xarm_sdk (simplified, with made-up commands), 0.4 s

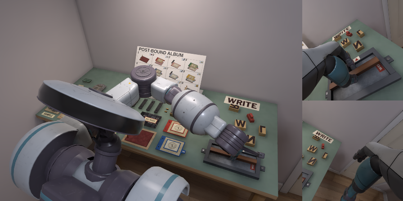R 604 -559 300, 0 0 -100, 100 0 0, 119, tips 21 -14 152, 30 130 154, 6 130 155. L 567 -311 33, 3 -3 -100, -100 -8 -3, 15, tips 22 -40 153, 30 -75 154, 6 -75 155. Camera -74 -317 817, 65 42 -64, 50 -86 -6
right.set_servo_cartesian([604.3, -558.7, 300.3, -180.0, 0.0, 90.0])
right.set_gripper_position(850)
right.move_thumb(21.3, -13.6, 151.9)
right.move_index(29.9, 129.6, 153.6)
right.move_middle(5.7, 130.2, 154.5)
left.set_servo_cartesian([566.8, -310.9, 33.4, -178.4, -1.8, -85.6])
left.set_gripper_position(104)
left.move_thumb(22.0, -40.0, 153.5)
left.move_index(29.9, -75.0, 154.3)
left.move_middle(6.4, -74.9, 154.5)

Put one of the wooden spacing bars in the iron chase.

right.set_servo_cartesian([604.5, -558.3, 300.5, -180.0, 0.0, 90.0])
right.move_thumb(21.2, -13.5, 151.9)
left.set_servo_cartesian([565.9, -310.4, 31.0, -178.0, -0.7, -85.6])
left.set_gripper_position(2)
left.move_thumb(22.1, -53.0, 149.5)
left.move_index(29.9, -67.0, 152.3)
left.move_middle(6.4, -69.9, 152.5)
